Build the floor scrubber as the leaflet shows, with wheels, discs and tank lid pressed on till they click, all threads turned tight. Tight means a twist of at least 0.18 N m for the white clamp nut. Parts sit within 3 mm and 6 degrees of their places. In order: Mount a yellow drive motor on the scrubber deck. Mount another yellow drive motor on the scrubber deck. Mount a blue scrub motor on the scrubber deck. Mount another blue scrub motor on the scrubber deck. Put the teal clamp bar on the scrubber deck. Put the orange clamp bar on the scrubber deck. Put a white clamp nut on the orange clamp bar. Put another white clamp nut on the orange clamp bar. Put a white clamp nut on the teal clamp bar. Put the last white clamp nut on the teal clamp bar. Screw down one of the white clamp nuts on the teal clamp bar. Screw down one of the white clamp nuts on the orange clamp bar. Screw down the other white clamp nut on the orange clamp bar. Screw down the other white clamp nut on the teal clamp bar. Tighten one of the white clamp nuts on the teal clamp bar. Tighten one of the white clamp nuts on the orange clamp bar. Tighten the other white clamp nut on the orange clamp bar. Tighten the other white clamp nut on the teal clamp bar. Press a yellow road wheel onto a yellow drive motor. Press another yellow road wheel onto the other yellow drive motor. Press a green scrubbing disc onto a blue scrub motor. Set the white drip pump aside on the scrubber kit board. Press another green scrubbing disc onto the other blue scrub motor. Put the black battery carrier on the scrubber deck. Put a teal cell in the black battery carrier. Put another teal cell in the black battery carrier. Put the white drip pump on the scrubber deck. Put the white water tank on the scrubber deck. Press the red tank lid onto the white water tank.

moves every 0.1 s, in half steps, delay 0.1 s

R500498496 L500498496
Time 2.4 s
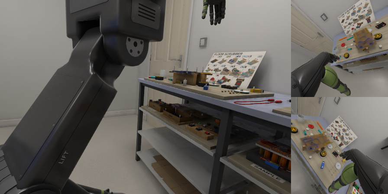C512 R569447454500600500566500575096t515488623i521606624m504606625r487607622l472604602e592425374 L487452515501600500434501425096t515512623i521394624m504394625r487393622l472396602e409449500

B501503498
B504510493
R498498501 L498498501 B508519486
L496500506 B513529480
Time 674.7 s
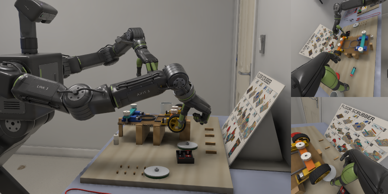C511 R540578518488593534594500534044t515504625i515581615m506544575r490540566l479539559e450549487 L500546605500600500443500582082t515502624i524405626m506404625r490460566l479461559e451526685

R487568527t500505493i501490496
R491552520t501511485i501494499
R494528510t501511484i501495500
R496508502t500509489
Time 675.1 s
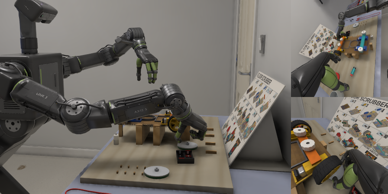C511 R538592523488593534594500534029t516513614i517571607m506544575r490540566l479539559e448560487 L500546605500600500443500582082t515502624i524405626m506404625r490460566l479461559e451526685

Rt500509495
Rt500505499i500498500
Rt500506498i501491497m500500498r500500499l500500499
Rt501501500i499500500m501500500r500500501l500500501
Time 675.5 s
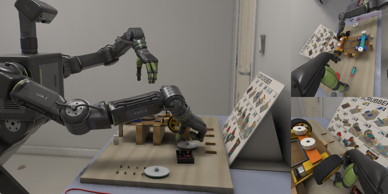C511 R538593523488593534594500534019t516522607i517568608m506543575r490540566l479539559e448561487 L500546605500600500443500582082t515502624i524405626m506404625r490460566l479461559e451526685

R497498501t501503499i500498499m501500500r500501500l500500501
R496504502t501501500i499504501m500500501r500500501
R493510505t500501500
R492512507
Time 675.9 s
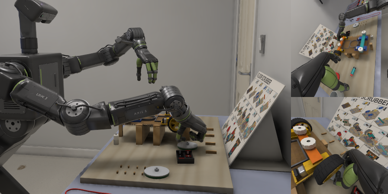C511 R538593524488593534594500534015t517525606i517567607m506543574r490540566l478539560e447561487 L500546605500600500443500582082t515502624i524405626m506404625r490460566l479461559e451526685

R494510506
R495510504
R495510504
R496506502
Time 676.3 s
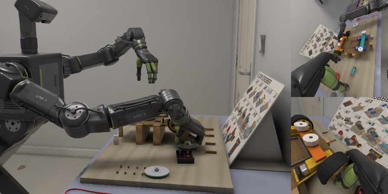C511 R537596525488593534594500534016t517525606i517568607m506543574r490540566l478539560e447563487 L500546605500600500443500582082t515502624i524405626m506404625r490460566l479461559e451526685

hold
hold
Rt501505500i501495500
hold
Rt500504500i500495500
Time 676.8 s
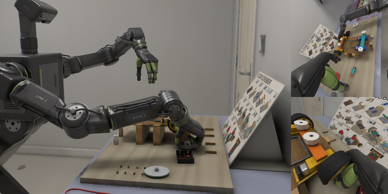C511 R537597525488593534594500534012t517528606i518566608m506543574r490540566l478539560e446564487 L500546605500600500443500582082t515502624i524405626m506404625r490460566l479461559e451526685

Rt500502500i500495500
hold
Rt500502500i501495500
Rt500503500i501495500
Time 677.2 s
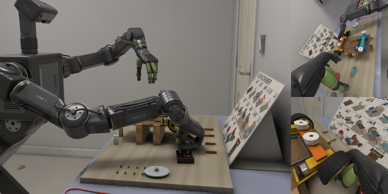C511 R537597525488593534594500534006t518531606i518560608m506543574r490540566l478539560e446564487 L500546605500600500443500582082t515502624i524405626m506404625r490460566l479461559e451526685

Rt500503500i501495500
Ri500497500
Rt500502498i500497498m500500499r500500499l500500499
Rt501505497i501494496m500500497r500500497l501500497
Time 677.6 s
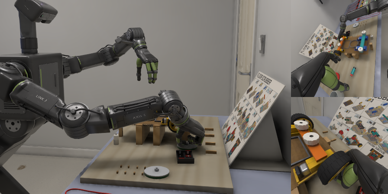C511 R537597525488593534594500534002t517533607i519557609m506543574r490540566l478539560e446564487 L500546605500600500443500582082t515502624i524405626m506404625r490460566l479461559e451526685

Rt501508496i502492495
Rm500500497r500500497l501501497
Rt500509496i501490495m500500497r500500497
Rm500500497r500500497l500500498
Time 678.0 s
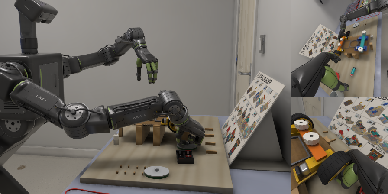C511 R537597525488593534594500534001t518534606i519557608m506543571r490540563l479540556e446564487 L500546605500600500443500582082t515502624i524405626m506404625r490460566l479461559e451526685

Rm500500497r500500497l500500498
hold
Ri502490494m500500497r500501497l500501498
hold
Rm500500497r500501498l500501498 Lt500501500i500498499
Lt500510498i500489496m500494498r500500504l500501501
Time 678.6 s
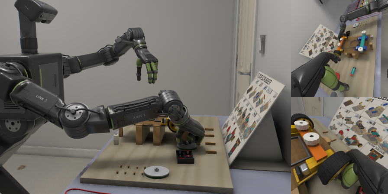C511 R537597525488593534594500534001t518534606i518557608m506543566r490541558l478541553e446564487 L500546605500600500443500582082t515502624i524405626m506404625r490460566l479461559e451526685

Rm500501498r500501498l500501498 Lt499521494i499477490m499482494r498491529l501501516
Lt499529486i498472485m498473488r496456547l497480541
Lt500525484i498477486m498474486r496421535l492437538
Rm500501499r499502499 Lt499514488m499483489r499427511l489417506
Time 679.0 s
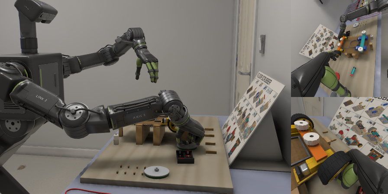C511 R537597525488593534594500534002t518534606i518557608m506544563r490542556l478542551e446564487 L500546605500600500443500582096t515522619i523383616m505387619r488449598l479461580e451526685

Lt500506493r502459494l493438483
Lr501481491l499473481
Lr500490494l501492492
L492500486494496506500t500492507i500506505m500505504r500501503l502502502
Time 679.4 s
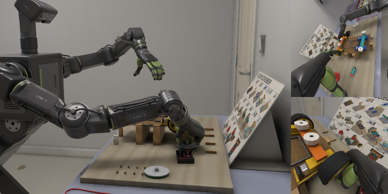C511 R537597525488593534594500534002t518534606i518557608m506545562r490543555l478542550e446564487 L500546605500600500443500582096t515537606i521370607m504370608r488376609l469378587e451526685

L478504466486488517500t500490509r500504504
R500490496 L464508447476480530500t500492507i500506505m500505504r500505504l502505506
R502472492 L456512433468474539500t500498501i500506504m500504504r500504503l501502502
R511462481 L451512433468470544500t501500500m500504504l500501501
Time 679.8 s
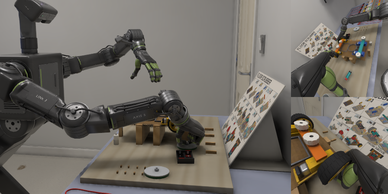C511 R537596525488593534594500534002t518534606i518557608m506545562r489543555l478542550e447563487 L496547598488599490436500577096t515528614i521376612m504375612r487376610l471382591e452527684

R524470463 L451506437467468545500m500504503
R528468456 L455502446468468548500t500499501r500501501
R523448460498502499500 L461500456469470549500i500501501
R515418474 L464496466469470549500t500490505i499507504m500504502
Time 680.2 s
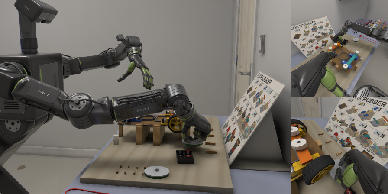C511 R542590518488593534594500534002t518534606i518557608m506545562r489543555l478542550e451555490 L485549584461584461421492561096t516527614i521380615m504380616r488379613l471383592e453530684

R505390487 L465492473471470550500t500498501i499500500m500501500
R492388507500502500500 L472492481475472548500t500501499i500498499m500499500
R475410523500508500500e490486469 L479492488478474543500e484504516
R466432531500514500500 L484492491481476537500
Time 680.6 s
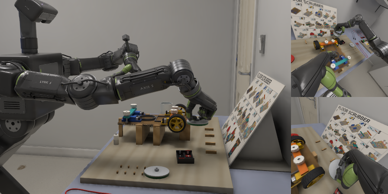C511 R544570516488593534594500533002t518534606i518557608m506545562r489543555l478542550e453541491 L477547577446555436416473547096t515524616i521382616m504381617r488379613l471383592e451534686

R455454541500518500500 L487492495482478536500
R447478552500522500500 L489494498484480535500
R442494561502526501500 L492496502484482535500
R433496572502530501500 L492496507481478540500
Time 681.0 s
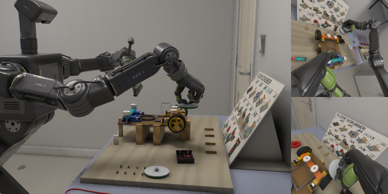C511 R535560524494594534598499520002t518534606i518557608m506545562r489543555l478542550e449547482 L475545575446530421419455538096t515526615i521381616m504380617r488379613l471383592e447535690

R419496585502534501500 L493494512479474548500
R412498592500538500500i502489493 L494496518477472551500
R412498592500538500500 L499500522479470552500
R414496593502538501500 L501504526479470552500
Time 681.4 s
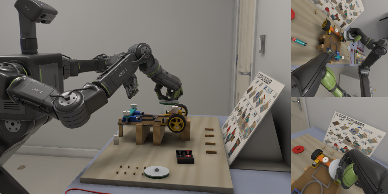C511 R520559542503594535600499494002t518534606i518557608m506545562r489543555l478542550e446553479 L474543577457500410432434532096t515526615i521381616m504380617r488379613l471383592e440538694

R414496593501540503500 L502506529478472554500
R413496595499540502500e535480571 L502508533478472554500
R413494595500538500500e537444572 L502512536481470553500
R412494592500538500500e536418578 L502516540481470553500
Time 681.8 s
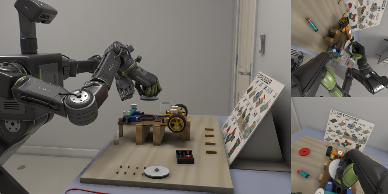C511 R502559562513593534594499466002t518534606i518557608m506545562r489543555l478542550e451553490 L476544584483473405456416532096t515526615i521381616m504380617r488379613l471383592e430539700

R413496591500540500500e531406594 L501520542481470553500
R419512587500538500500e520406602 L502536536481472549500
R430534577502534501500e507422599 L507554525485476542500
R451540548502524501500e500454572 L506552510490484529500
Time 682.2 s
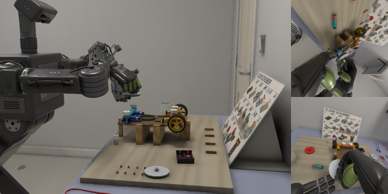C511 R484560582523593529581498441002t518534606i518557608m506545562r489543555l478542550e458534509 L479549593518459410484409538096t515526615i521381616m504380617r488379613l471383592e418537703

R478528518e498478531 L503532499
R496522500e499492506 L501520491501498503500
R500520496e499494502 L502516489
R499518497e499494502 L500514493
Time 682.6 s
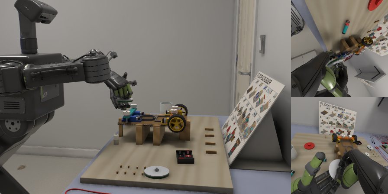C511 R478567589526593526574499433002t518534606i518557608m506545562r489543555l478542550e458527518 L480558594530459414493409541096t515526615i521381616m504380617r488379613l471383592e418538703

R498518499e501498503 L500514496500500500500
R498520499e501498503 L500516496e508512498
R498520499e500500504 L500516493499500502500e505514496
R499520497 L500516493e502518497
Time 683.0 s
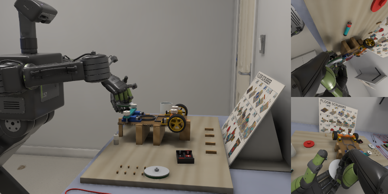C511 R478572589525593527574499433002t518534606i518557608m506545562r489543555l478542550e458527517 L481561593530459414493409541096t515526615i521381616m504380617r488379613l471383592e420540703

R498524499 L501522491e504520498
R498540499 L503536488e511532493
R498544499500502500500 L504542486e512538491
R498528496 L502528489
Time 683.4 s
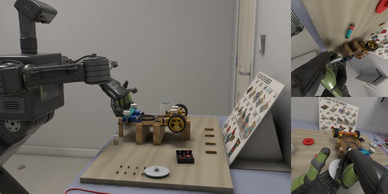C511 R478578589525593527574499433002t518534606i518557608m506545562r489543555l478542550e458529518 L481567592530459414494409542096t515526615i521381616m504380617r488379613l471383592e422545702

R499506497500500500500
hold
R497498498
hold
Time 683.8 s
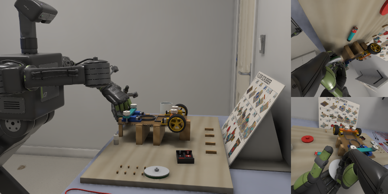C511 R478582589525593526574499433002t518534606i518557608m506545562r489543555l478542550e458531518 L482571591530459414494409542096t515526615i521381616m504380617r488379613l471383592e423548701

R498502499
R500506500498500499500
R500508500
R500508500
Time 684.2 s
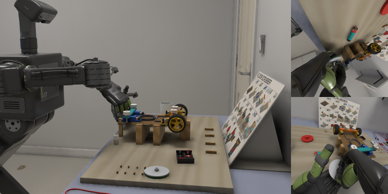C511 R478584589525593526574499433002t518534606i518557608m506545562r489543555l478542550e458532518 L482571591530459414494409542096t515526615i521381616m504380617r488379613l471383592e423548701

R498508499
R498506499t499508496
R498508499
R498496499
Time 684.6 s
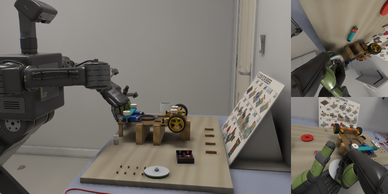C511 R478585589525593526574498433002t518534606i518557608m506545562r489543555l478542550e458533519 L482571591530459414494409541096t515526615i521380615m504379616r488379613l471383592e423548701

Lm499502500r500501500
hold
hold
hold
hold
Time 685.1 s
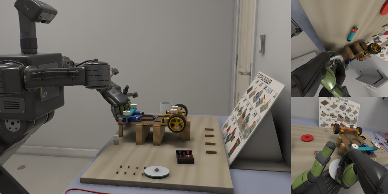C511 R478585589525593526574499433002t517534606i519557608m506545562r489543555l478542550e458533519 L482571591530459414494409542096t515526615i521380615m504379616r488379613l471383592e423548701

Rt500504498i501494496
R497496498t501500500i500499500 Lm500501501
Rt500498500i500502500
R498496499t500495500i500504500
R498490499t499492501i499510499m500499503r500499502l500499501
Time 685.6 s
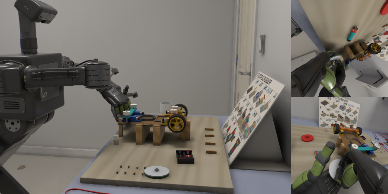C511 R478585589525593526574499433003t518533607i518557609m506545562r489543555l478542550e458533519 L482571591530459414494409542096t515526615i521380615m504380617r488379613l471383592e423548701

R498482499t499494500i499508499m500499506r500498506l501497503
R498470499t500499500i499504500r500499504l500498504 Lm500499500
R498462499m500500506r501497504l501499506
R498462496m500500506r500499505
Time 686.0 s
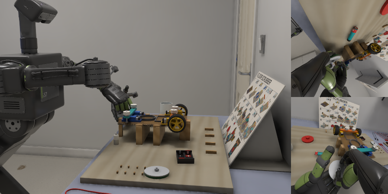C511 R478581589525593526574499433014t517526607i517566608m506544567r490541560l478540553e458531519 L482571591530459414494409542096t515526615i521380615m504380617r488379613l471383592e423548701

R498466496t500501500m500499505l501500504e496468502
R498480499r500501503e497472501
Rr500500502e498484503
R498498499
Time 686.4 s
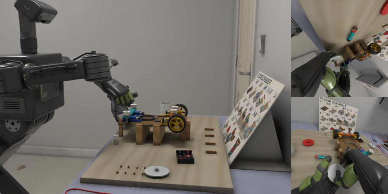C511 R478575589525593526574498433012t517528607i517566608m506543573r490540565l479540559e458526518 L482571591530459414494409542096t515526615i521380615m504379617r488379613l471383592e423548701

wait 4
R499498497
hold
hold
hold
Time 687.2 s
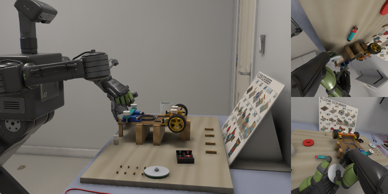C511 R479575589525593525574498433011t517528607i517566608m506543574r490540566l479540559e458525518 L482571591530459414494409542096t515526615i521380615m504379617r488379613l471383592e423548701

R500486496498494499500t500505500i501494500 L499502486
R502476492497486498500 L501506470501498498500
R505476487495476497500i501494500 L503504463
R507482483494470499500i500494500 L506502462e532516484
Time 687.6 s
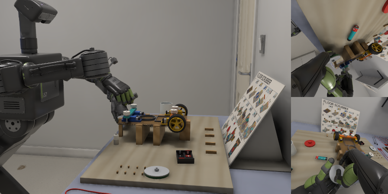C511 R479572588524594525579496438005t517532607i518561608m506543574r490540566l479540559e457524516 L482572587531459414493409541096t515526615i521380615m504379617r488379613l471383592e425550700

R509486480493466500500t500501500i500494500 L509500464502500501500e539506481
R511488481491464499500t500502499i501494499 L509500464e543496481
R510490483492464498500t500503499i501494499 L510498462e546492480
R509490484492464498500t500504500 L510498462
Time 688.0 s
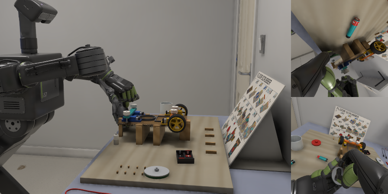C511 R482570584518595525592493461000t517535606i519554608m506543574r490540566l479540559e456521507 L484573579531459414493409541096t515526615i521380615m504379617r488379613l471383592e434552696

R508490482493464500500i500498500 L511498465
R508490482493466500500t500503500 L509498464
R508490482492466498500t500504500 L509498464
R510490483492464498500t500505500 L509498468
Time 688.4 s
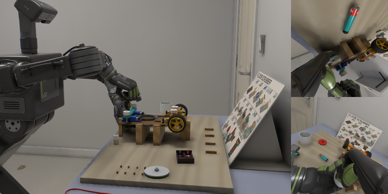C511 R484568581512597523599491487000t517538607i519551608m506543574r490540566l479540559e453520496 L487573571531459414493409541096t515526615i521380615m504379617r488379613l471383592e444549690

R510492483492464498500t500502500 L505498480
R510492483494464499500t501502498i501497498m500500499r500500499e484498460
R508490482491464499500m500500498r500500497l500500498
R508490482491464499500m500500497
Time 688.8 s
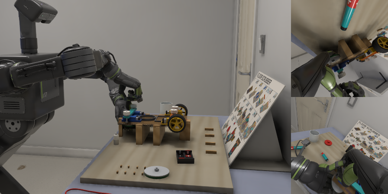C511 R486567577508598520598489514000t517540607i519551608m506543573r490540565l479540559e450520487 L488573568531459414493409541096t515526615i521380615m504379617r488379613l471383592e449548687

R509492484494464499500m500500497r500500497l500500498
R510492483494464499500m500500497r500501498l501500498
R508490482492464498500m500501498r500501498
R508490482491464499500
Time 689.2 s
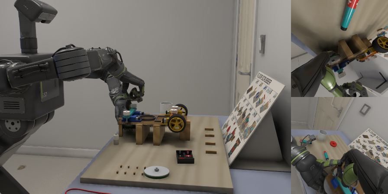C511 R488565573504599515591490541000t518540606i520551608m506543569r490541562l479540556e447520480 L488573568531459414493409541096t515526615i521380615m504379617r488379613l471383592e449548687

R507492483491466499500e490496485
R507494483492468498500
R507494483492468498500
R507498483494468499500
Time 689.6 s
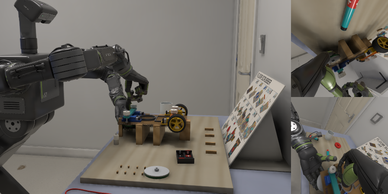C511 R490564570502600509578493563000t518540606i520551608m506544569r490541561l479540556e445520477 L488573568531459414493409541096t515526615i521380615m504379617r488379613l471383592e449548687

R508500486494470499500t500502499
R508502486494470499500i500498499
R505506487494472499500
R505512487494474499500
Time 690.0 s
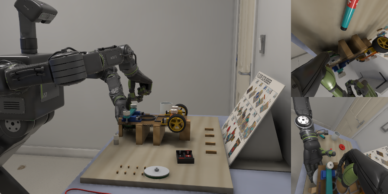C511 R492565567501600504561496579000t517540606i520551608m506544569r490541561l479540556e445523476 L488573568531459414493409541096t515526615i521380615m504379617r488379613l471383592e449547687

R504522489494480499500
R501532491496486500500e503514502
R499532495498492499500
R499526497
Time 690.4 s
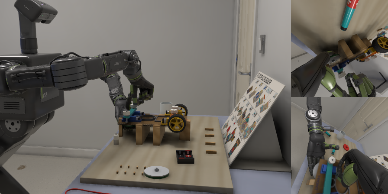C511 R493570565501600501550499587000t517540606i519551608m506544569r490541561l479540556e445526476 L488573568531459414493409541096t515526615i521380615m504379617r488379613l471383592e449547687

R498514499i500499499
Rt500501499
R497498498
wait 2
R498504496499500502500 L498496496500498500500
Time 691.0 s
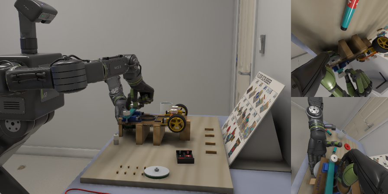C511 R494573565501600501550499587000t517539606i519551607m506544569r490541561l479540556e445528476 L488573568531459414493409541096t515526615i521380615m504379617r488379613l471383592e449547687

R496510495497498501500
R496510495 L497492498
R497508498500500500500 L498490499
R497506498t500502499 L498488499
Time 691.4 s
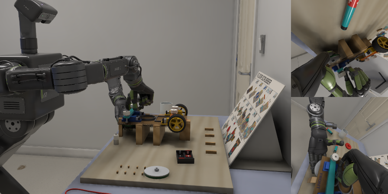C511 R493575564501600500549500587000t517539606i519551607m506544569r490541561l479540556e445529476 L488572568532459414493409541096t515526615i521380615m504379617r488379613l471383592e449546687

R498504499 L497488498
L498490499
hold
hold
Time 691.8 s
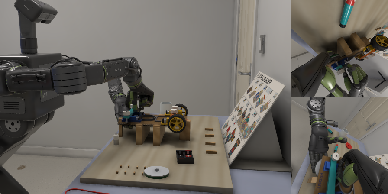C511 R493576564500600500549500587000t517539606i519551607m506544569r490541561l479540556e445530476 L488570568532459415493409541096t515526615i521380615m504379617r488379613l471383592e450545687

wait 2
R497508498 L497496498
R498514496 L497492498
R498520496t501503499i501497500 L499488497
R498526496t501507497i501494498m500500499r500501499l500501499 L499488497
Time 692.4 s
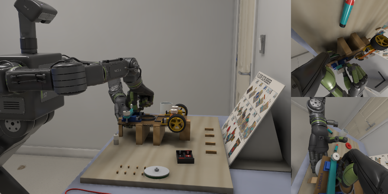C511 R493576564501600500549499587000t517539605i519551606m506544569r490541561l479540556e445530475 L488569568532459415493409541096t515526615i521380615m504379617r488379613l471383592e450544687

R497530498t501510496i501492497m500500497r500501498l500501498 L499486497m500501500
R495534497r500500497 L501482498
R496536495m500500497r500501497l500501498 L501482498m500503500
R493538496t501509497m500500497l500501498 L499482497i499504502m500505501r500503502
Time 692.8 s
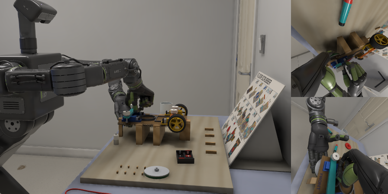C511 R494576564502600502549498587000t518540604i520550605m507544566r490541559l479541554e445531475 L488568568532459414493409541096t515526615i522377614m504376616r488377611l471382592e450542687

Rm500501498r500501498l500501498 Li499505503
Rm500501498r499501498 Li499506504m500507503r499505503
Li499507504m500508503r499506503l501502502
Li499508505m500509504r499507504
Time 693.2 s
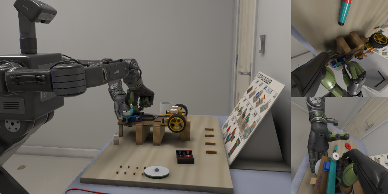C511 R494577564502600502549497587000t518540604i521550605m507545563r490543556l478542551e445531475 L488567568532459414493409541096t515526615i522376613m504375614r488376611l471382591e450542687

R493536496 L500488496i498509505m500510504r499508504
R493532496 L502498497i498509505m500511504
R493526496 L502508497i498510505r499508504
R493520496 L500516496i499509505m500511503r500508504l502502501
R493514496 L500524496
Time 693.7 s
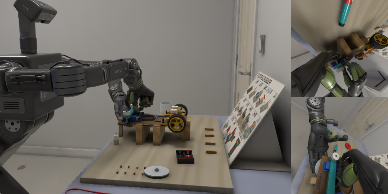C511 R494576564501600501549498587000t518540604i521550605m507545563r490543556l478542551e445531475 L488569568531459414492409541096t515526615i520382616m504380617r487381614l472384593e450543687

R493508496 L499528497r500503501l500499499
R495504497 L497528501i500498499m500500501r500497498
R495502497 L497512501i501494497m500494499r500495497
R495500497 L497496501i501494497m500493498r500495498
